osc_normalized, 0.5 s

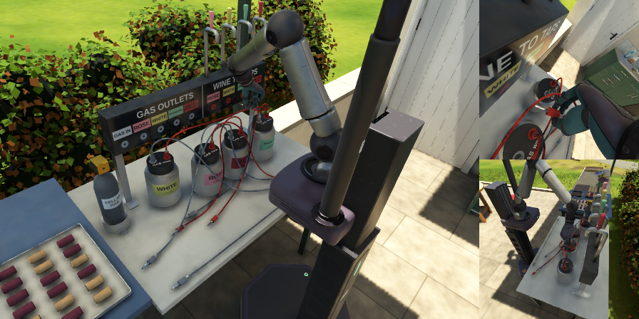R 522 -142 322, 0 8 -100, -1 -100 -8, 10, tips 14 34 124, 24 59 126, 6 59 125, -10 43 56, -22 42 51. Base. Camera -287 766 993, 53 -57 -62, -70 -71 5

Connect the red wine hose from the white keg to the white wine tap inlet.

[0.173, 0.017, -0.088, 0.060, -0.037, -0.141, 1.00, 0.000, 0.000, 0.000, 0.000, 0.000, 0.000, 0.000, 0.000, 0.000, 0.000, 0.000, 0.000, 0.000, 0.000, 0.000, 0.000, 0.000, 0.000]
